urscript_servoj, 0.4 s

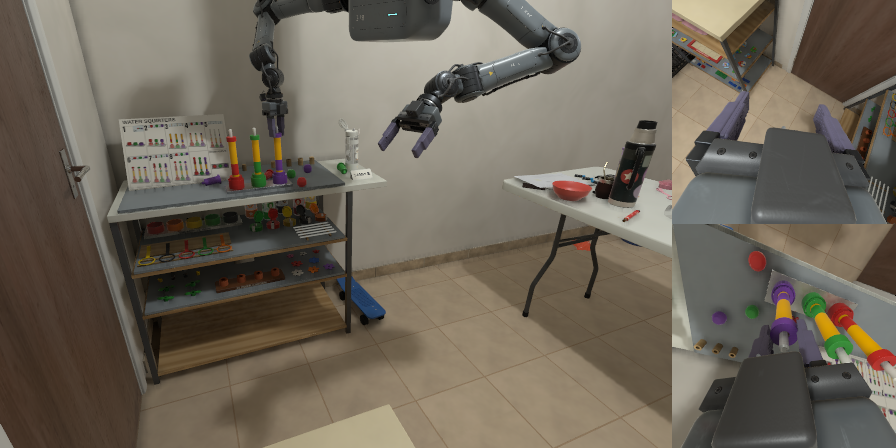R joints 75 82 -120 126 -52 -27 27, 236 -383 1050, 0 -1 -100, 99 13 0, 36. L joints -47 42 -3 134 10 -38 35, 357 320 1123, 78 0 -62, 0 -100 0, 94. Torso joints 692. Base. Camera 1100 876 1326, -63 -66 -41, -73 69 0
servoj([1.3011, 1.4384, -2.0992, 2.2009, -0.9065, -0.4727, 0.4790]) # right
rq_move(156) # right
servoj([-0.8156, 0.7404, -0.0458, 2.3453, 0.1820, -0.6598, 0.6189]) # left
rq_move(0) # left
set_torso([0.692])
set_base([0.000, 0.000, 0.0000])

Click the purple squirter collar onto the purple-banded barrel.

servoj([1.2923, 1.4344, -2.1010, 2.1906, -0.8921, -0.4710, 0.4693]) # right
rq_move(183) # right
servoj([-0.8161, 0.7413, -0.0451, 2.3456, 0.1814, -0.6598, 0.6198]) # left
set_base([0.000, 0.000, 0.0001])
